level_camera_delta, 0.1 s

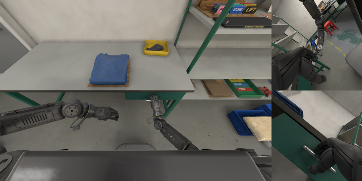R 125 640 368, -15 46 88, -8 -89 45, 55, tips 12 5 104, 17 73 105, 4 72 105, -10 74 102, -23 74 92. L -141 511 166, 19 98 7, -98 19 1, 55, tips 12 -6 105, 17 -73 105, 3 -74 105, -11 -73 102, -23 -75 92. Base. Head 0 54. Camera 686, 0 81 58, 100 0 0

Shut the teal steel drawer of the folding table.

R500501507499499500503t500500500i500500500m500506501r499507501l499501500 L500500501500500500501t500501500i500500500m500499500r500500500l500500500 B500500500
